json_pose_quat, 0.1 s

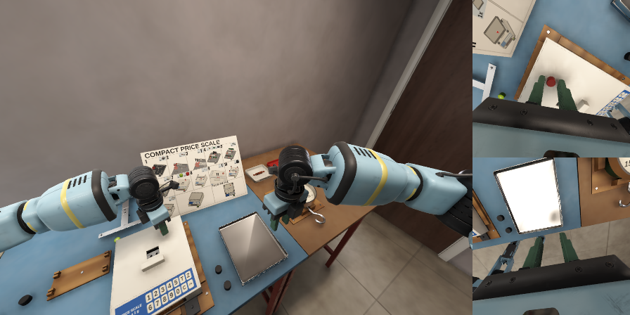R 408 -116 186, 1 0 -100, 51 -86 0, 33. L 434 266 100, -1 0 -100, -70 -71 0, 26. Base. Camera 117 3 602, 84 3 -55, 3 -100 0
{"right": {"position": [0.408, -0.116, 0.186], "rotation": [0.000, -0.965, -0.263, -0.003], "gripper": 0.033}, "left": {"position": [0.434, 0.266, 0.100], "rotation": [0.001, 0.926, -0.378, -0.003], "gripper": 0.026}, "base": [0.000, 0.000, 0.000]}

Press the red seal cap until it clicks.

{"right": {"position": [0.408, -0.116, 0.185]}, "left": {"position": [0.434, 0.266, 0.107], "rotation": [0.002, 0.926, -0.378, -0.003]}}
